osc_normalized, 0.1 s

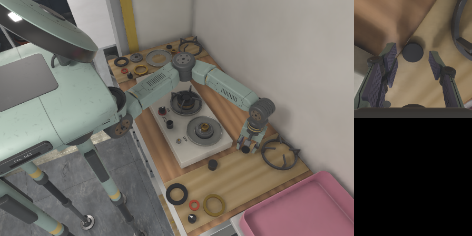R 668 -307 846, 0 0 -100, 43 -90 0, 50. Base. Camera 112 -599 1763, 34 51 -79, 83 -56 -1

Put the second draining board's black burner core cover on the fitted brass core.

[0.003, 0.002, -0.027, 0.000, 0.000, 0.000, 0.16, 0.000, 0.000, 0.000]
